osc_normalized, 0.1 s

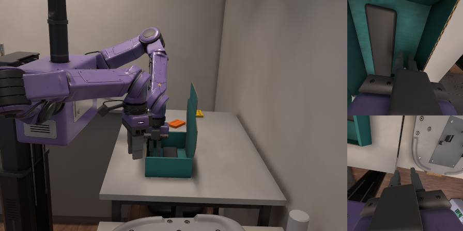R 369 -251 168, 2 -1 -100, 50 -87 2, 30. L 390 32 30, 0 0 -100, -99 -14 0, 14. Base. Camera 540 -1148 603, -7 94 -33, 99 9 6

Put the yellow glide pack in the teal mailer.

[0.000, 0.000, 0.000, 0.000, 0.000, 0.000, 0.36, 0.022, 0.003, -0.003, 0.000, 0.000, 0.000, 0.69, 0.000, 0.000, 0.000]
